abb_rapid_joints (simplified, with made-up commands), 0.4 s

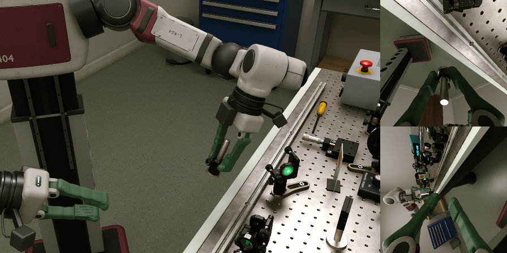R joints 55 0 46 -112 85 -148, 527 98 116, -7 88 -47, -30 -47 -83, 23. L joints 27 60 79 -101 108 -76, 422 356 84, 2 -34 -94, 99 15 -3, 23. Torso joints 767. Camera 1044 104 582, -81 24 -53, 28 96 1
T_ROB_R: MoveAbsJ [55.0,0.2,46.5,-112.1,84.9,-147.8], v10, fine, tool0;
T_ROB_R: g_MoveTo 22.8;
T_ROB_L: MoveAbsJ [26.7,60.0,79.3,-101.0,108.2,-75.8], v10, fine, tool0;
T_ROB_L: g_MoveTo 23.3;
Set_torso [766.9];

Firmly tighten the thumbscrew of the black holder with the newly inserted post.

T_ROB_R: MoveAbsJ [55.9,-3.0,41.8,-113.7,81.2,-150.4], v80, fine, tool0;
T_ROB_L: MoveAbsJ [36.7,43.1,75.1,-111.7,108.6,-72.9], v300, fine, tool0;
T_ROB_L: g_MoveTo 10.3;
